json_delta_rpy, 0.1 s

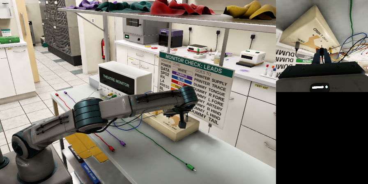R 618 -257 957, 32 62 -72, -89 45 0, 12. Base. Camera -20 -827 1437, 56 72 -40, 79 -61 1

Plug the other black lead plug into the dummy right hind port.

{"arm": {"rotation": {"roll": 0.1, "pitch": 0.1, "yaw": -0.2}, "grip": 0.00}}
